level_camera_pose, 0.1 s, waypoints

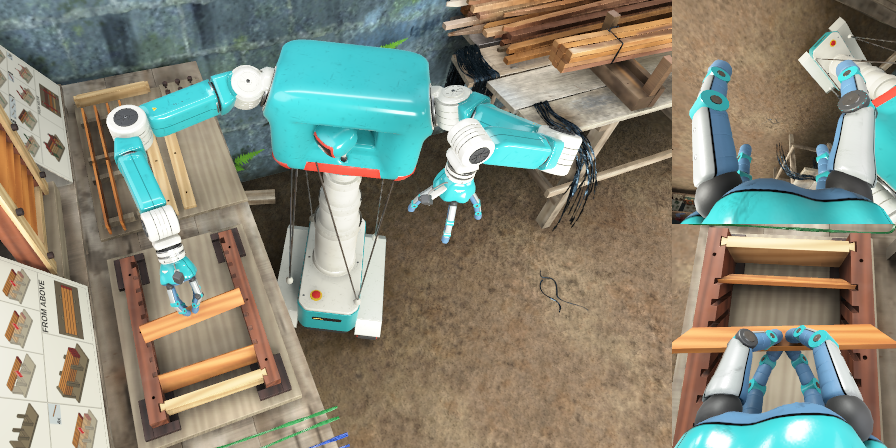R -273 1134 561, 28 75 -60, -86 48 19, 8, tips 0 -11 123, 12 0 123, 0 10 123, -11 0 122. L 294 910 702, 0 100 0, -99 0 10, 126, tips 0 73 123, 73 0 123, 0 -73 123, -73 0 123. Base. Camera 1253, 5 81 58, 100 -6 0
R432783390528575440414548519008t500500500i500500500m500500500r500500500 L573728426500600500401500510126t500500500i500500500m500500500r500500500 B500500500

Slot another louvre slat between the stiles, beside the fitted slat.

R435787384526573437416549522000t500508496i487500493m500486492r511500495 L573728426500600500400500509126
